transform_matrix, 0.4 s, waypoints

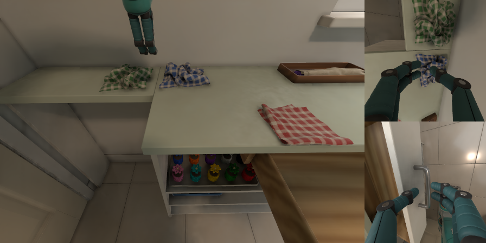R 80 -437 758, 40 -1 -92, -92 -1 -40, 23, tips 0 -21 145, 12 19 146, -12 19 146. L 584 84 944, 40 0 -91, 91 0 40, 16, tips 0 17 145, 12 -16 146, -12 -16 146. Base. Head 0 44. Camera 190 0 1045, 72 0 -69, 0 -100 0
right matrix: 0.007 -0.917 0.398 0.080 -1.000 -0.010 -0.005 -0.437 0.009 -0.398 -0.917 0.758; gripper: 0.023; thumb: 0.000 -0.021 0.145; index: 0.012 0.019 0.146; middle: -0.012 0.019 0.146
left matrix: 0.000 0.915 0.404 0.584 1.000 -0.002 0.004 0.084 0.004 0.404 -0.915 0.944; gripper: 0.016; thumb: 0.000 0.017 0.145; index: 0.012 -0.016 0.146; middle: -0.012 -0.016 0.146
base: 0.000 0.000 0.000
head: 0.001 0.767

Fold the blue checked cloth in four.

right matrix: 0.009 -0.980 0.196 0.083 -1.000 -0.012 -0.016 -0.458 0.018 -0.196 -0.980 0.781; gripper: 0.021; thumb: 0.000 -0.019 0.145; index: 0.012 0.018 0.146; middle: -0.012 0.017 0.146
left matrix: 0.000 0.915 0.404 0.584 1.000 -0.002 0.003 0.084 0.004 0.404 -0.915 0.944; thumb: 0.000 0.018 0.145
